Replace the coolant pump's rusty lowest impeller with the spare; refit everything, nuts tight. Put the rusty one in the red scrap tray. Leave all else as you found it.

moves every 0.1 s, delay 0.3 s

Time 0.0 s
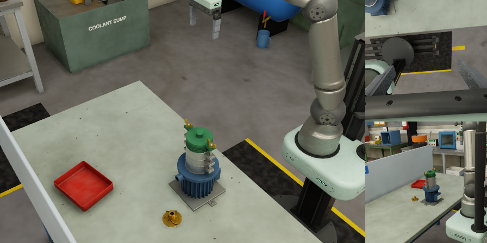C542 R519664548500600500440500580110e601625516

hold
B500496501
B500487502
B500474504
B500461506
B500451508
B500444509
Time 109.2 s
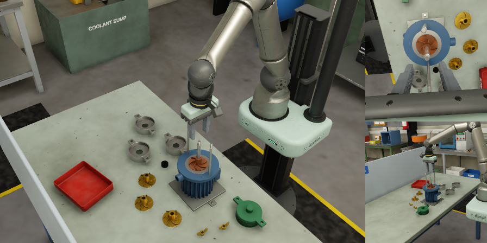C542 R515716471500600501420501439044e561627542

R499527501
R500520500
R501513500
R500508500
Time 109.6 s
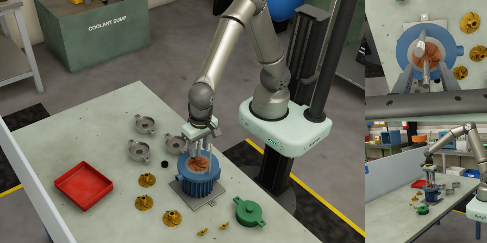C542 R515735470500600500420501439044e551631538

hold
hold
hold
R500500500500500500460
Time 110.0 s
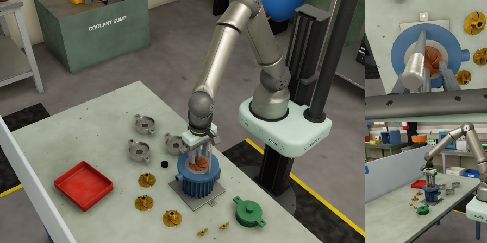C542 R515741470500600500420500439044e550632537

R500500500500500500460
R500500500500500500474
hold
R500496500
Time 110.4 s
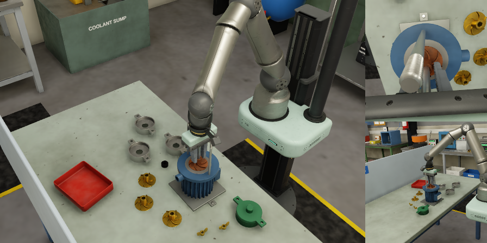C542 R515741470500600500420500439020e550632537

R500489500
R500478500
R500468500
R500460501
R500454500
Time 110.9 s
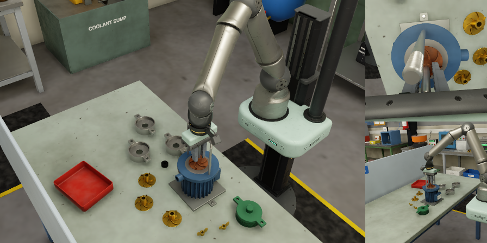C542 R515739469500600500420500439020e551632537

R500454500
R500458500
R498466500500502500500
R494475500500507500500
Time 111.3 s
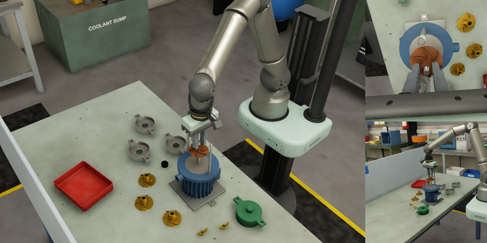C542 R515719470500600500420500439020e560627542

R485485499500512501500
R474495499499515501500
R463506499499517501500
R454516499499519502500
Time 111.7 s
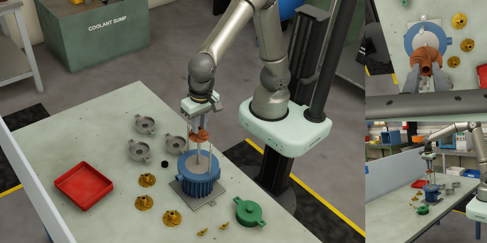C542 R513706470500600500416500445020e562627542

R449524498498521502500
R445529498498523502500
R443532498498524502500
R444534498497525502500
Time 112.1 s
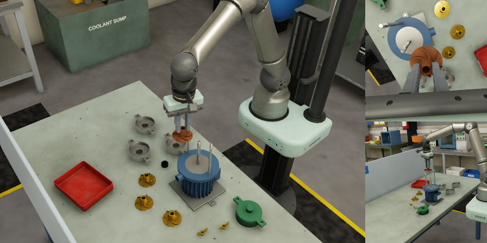C542 R499708469498600499406498466020e554630540

R445535498497525502500
R445536498497525502500
R446537498497526502500
R447537498497526502500
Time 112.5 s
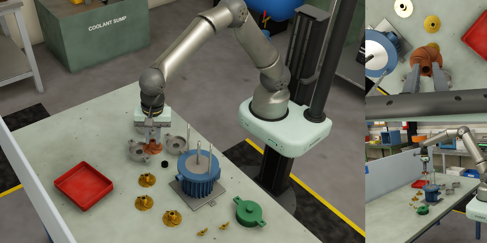C542 R474722468495600497400495502020e538640533

R450536498496525502500
R454533498496524501500
R459529499497523501500
R464526498497522501500
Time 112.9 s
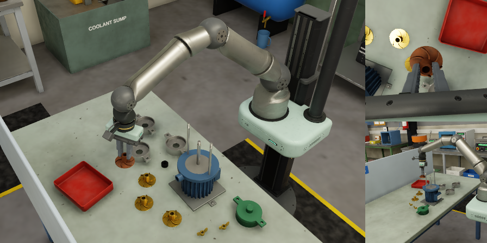C542 R448740467492600496411494544020e520661524

R471521498496521501500
R477517499497519500500
R483512499497517500500
R488508499498514500500
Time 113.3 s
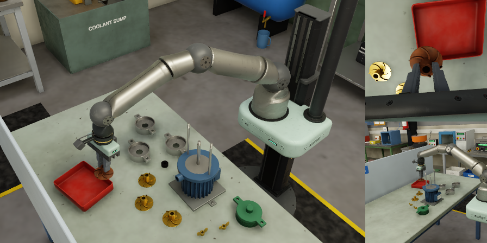C542 R431753467489599494431496572020e511679518

R494504500499510500500
hold
R499500500499501500500
hold
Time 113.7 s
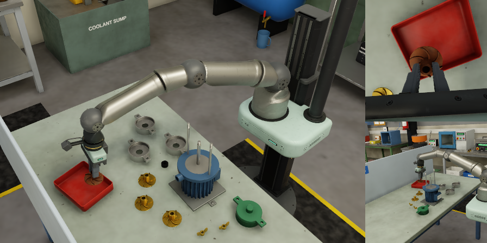C542 R424758466488599494450500587020e509689516

hold
hold
R500500500
R500503500
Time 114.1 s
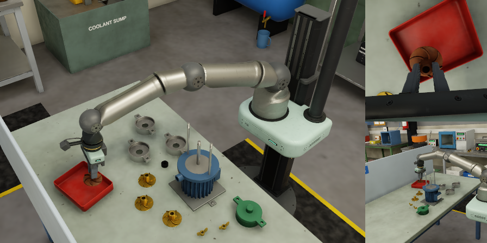C542 R424758466488599493452500588020e508689516

R500513500
R500522501
R500524501
R500520500
R500515500
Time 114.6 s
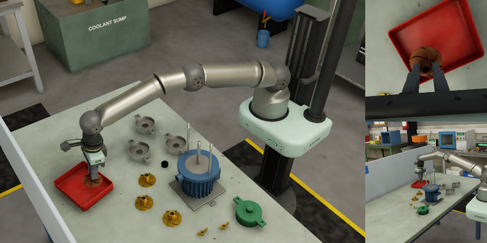C542 R424762466488599493452500588020e508691516

R500510500
R500505499
R499503499
R498503499
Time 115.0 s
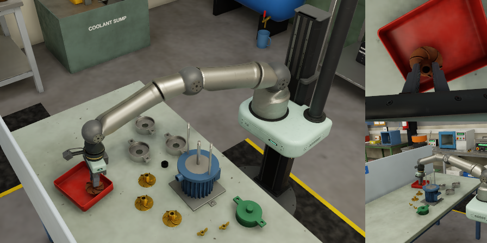C542 R424771466488599493452500588020e507694516

R498503499
R498502499
hold
hold
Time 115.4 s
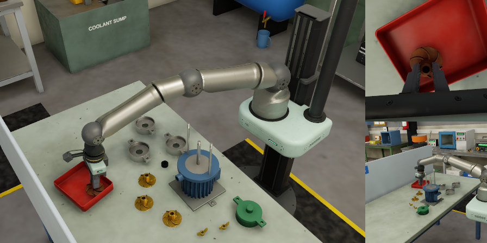C542 R423772466488599493452500588020e507696515

R500501500
hold
hold
R500500500
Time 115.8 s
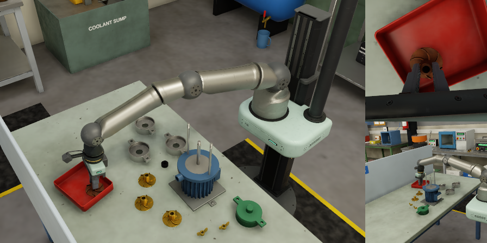C542 R423772466488599493452500588020e507697515

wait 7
R500500500500500500518
hold
hold
hold
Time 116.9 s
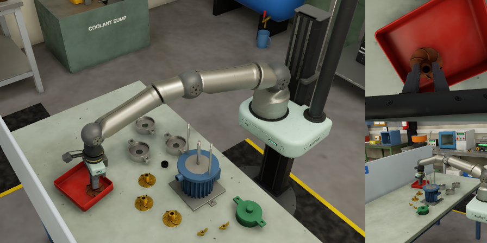C542 R423772466488599493452500588020e507696515

hold
R500496500501497500500
R501489499501492501506
R504481497502487501500
R509472496502485500500
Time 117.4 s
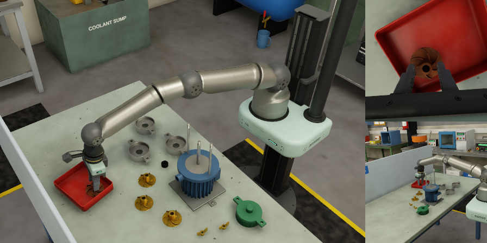C542 R423771466488599493451500587038e507696515

R517470493502483500500
R526471490503481500500
R536477484504479499500
R545485480504478499500
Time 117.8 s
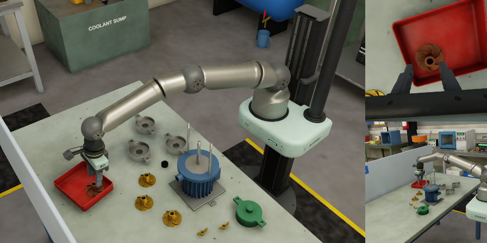C542 R426762464488599493435498576044e508691515

R553492477503477498500
R557499476503477498500
R558506475504477498500
R558509476504476497500
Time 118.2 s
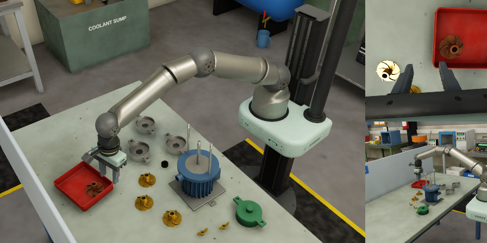C542 R443754457491599495414495551044e515674515

R554511477503476497500
R548513479502477498500
R542513482502478498500
R536512485501479498500
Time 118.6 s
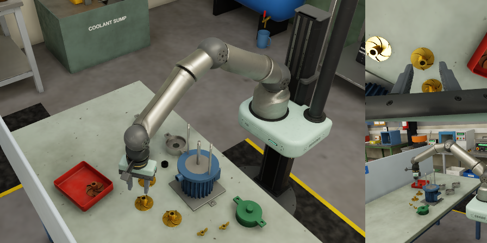C542 R468756447496600498402496517044e524664512

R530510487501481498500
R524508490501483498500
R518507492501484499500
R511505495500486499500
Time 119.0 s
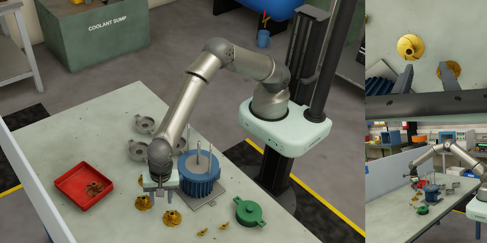C542 R487762439499600500402499481044e529662508

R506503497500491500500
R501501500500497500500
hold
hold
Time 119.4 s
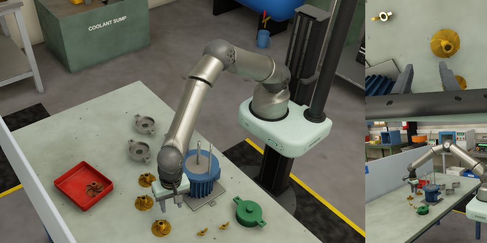C542 R493764436500600500408500461044e529663507

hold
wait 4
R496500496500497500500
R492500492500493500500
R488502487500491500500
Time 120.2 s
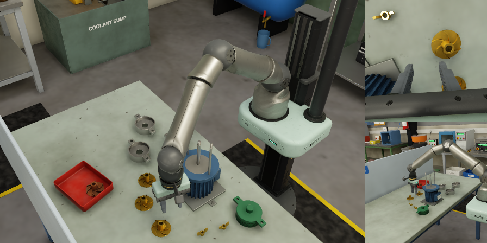C542 R493764436500600500408500461044e529663507

R486504484500490500500
R485509484500489500500
R487513486500490500500
R493515491500492500500
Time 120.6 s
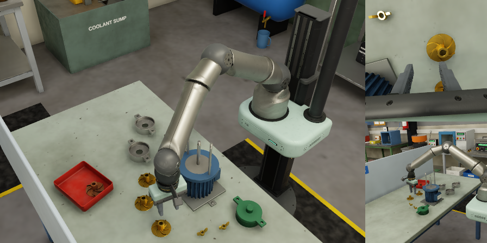C542 R489765432500600500412500452044e526669504

R497515496500495500500
R499511499
R500508500
R500503500
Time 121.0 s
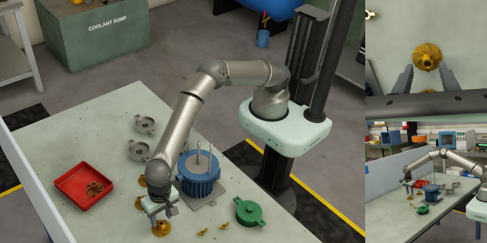C542 R485770427500600500420501440044e524678500

R500501500499500501460
R500500500500500501460
R500500501500500500467
hold
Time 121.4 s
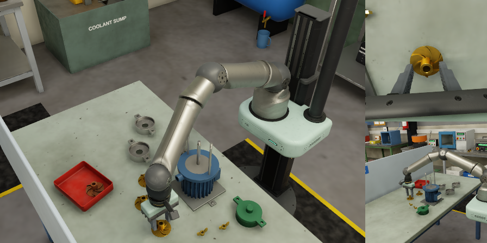C542 R484773427500600500420500440044e524678500

R500499500
R500492500
R500484500e500494505
R501473501
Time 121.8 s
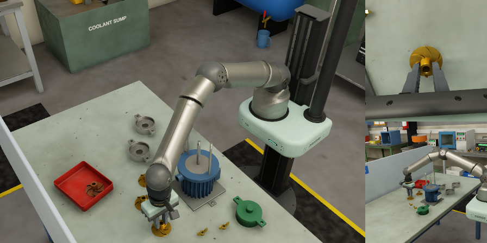C542 R485773427500600500420500440020e524678500

R502464502
R505453506
R508446511
R511442517
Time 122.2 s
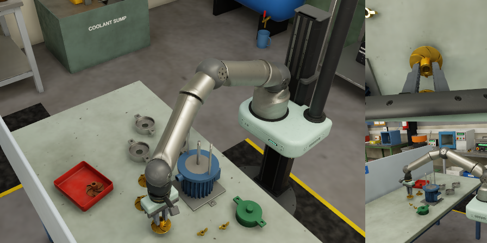C542 R485767427500600500420500440020e524675502

R515442522
R519445527
R523448531
R526452535
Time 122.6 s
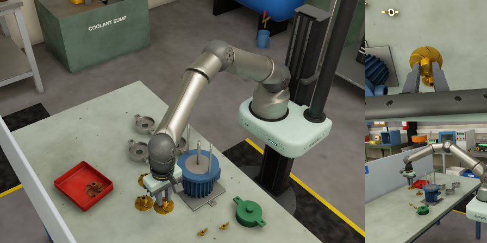C542 R489741433500600500420500440020e531657512

R527457538
R527465538
R527472537
R525480534
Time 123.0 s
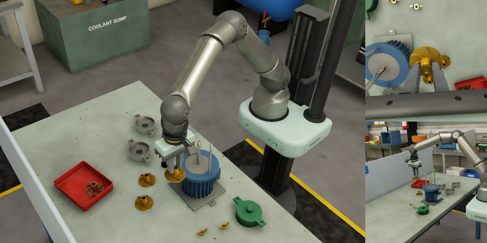C542 R499719447500600499420499440020e544639527

R522488531
R517498525
R513505518
R507508511
